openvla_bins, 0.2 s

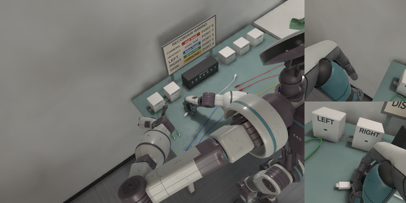R 244 68 1875, -11 68 73, -45 -69 57, 0, tips 24 49 131, 29 63 135, 9 54 84. L -9 122 1613, 20 8 98, 98 -1 -20, 11, tips 21 -36 153, 23 -80 155, 9 -54 93. Base. Camera 1560, -19 -59 -79

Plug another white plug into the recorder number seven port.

128 128 128 128 128 128 0 128 129 127 128 126 127 128 128 128 128 128 128 128 128 128 23 128 128 128 128 128 128 128 128 128 128 128 128
